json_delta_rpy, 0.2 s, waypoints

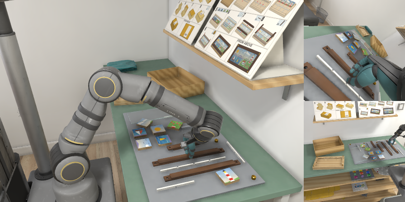R 458 37 69, 0 0 -100, -1 100 0, 13, tips 13 26 105, 18 52 105, 3 52 105. Base. Camera 185 -592 631, 19 87 -45, 97 -23 -3

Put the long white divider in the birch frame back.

{"arm": {"position": {"x": -1.6, "y": 0.5, "z": -33.5}, "thumb": {"thumb_x": -0.1, "thumb_y": 0.0, "thumb_z": -0.8}, "index": {"index_x": 0.0, "index_y": 0.5, "index_z": 0.3}, "middle": {"middle_x": 0.0, "middle_y": -0.5, "middle_z": 0.2}}, "base": {"forward": 0.3, "left": -0.9, "turn_left": 0.0}}
